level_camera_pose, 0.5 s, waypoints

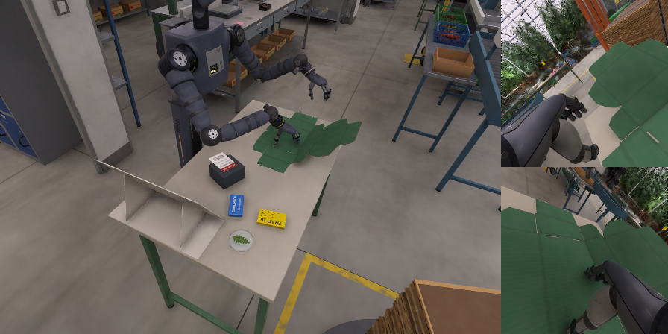R 224 905 1203, 2 100 0, 95 -2 32, 96, tips 15 -11 123, 21 103 125, 4 98 125, -13 104 122, -27 99 105. L 406 755 1402, 19 97 -15, -79 24 57, 62, tips 15 -9 124, 21 -87 125, 4 -85 125, -12 -85 122, -27 -87 109. Base. Camera 1721, 3 68 74, 100 -4 0
R556726551502600500595498532096t500500500i500500500m500500500r500500500l500500500 L602689600519597485421524557062t500500500i500500500m500500500r500500500l500500500 B500500500

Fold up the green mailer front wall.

R556727550500600500595500532096t501499499m499513500l499503498 L573697603528591470435541564056t500498501i500505500m500503500r500502500l500502500
